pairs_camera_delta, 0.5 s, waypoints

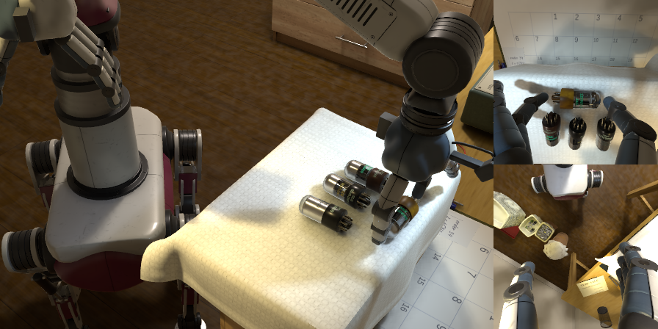R -243 -93 696, 0 75 66, 99 -9 11, 126, tips 0 -75 145, 23 74 147, 0 74 147, -23 74 147. L 205 60 730, -1 75 66, -65 50 -57, 87, tips 0 53 145, 23 -103 129, 0 -51 147, -23 -103 129. Camera 717, 0 -75 -66

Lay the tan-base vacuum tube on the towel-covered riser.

R: position x=+0 y=+0 z=+0 | L: position x=+0 y=+1 z=-1 rotation rx=-0.1 ry=+0.1 rz=+0.0 grip=-11 thumb thumb_x=+0 thumb_y=-6 thumb_z=+0 index index_x=+0 index_y=-1 index_z=+0 middle middle_x=+0 middle_y=+5 middle_z=+0 ring ring_x=+0 ring_y=-1 ring_z=+0
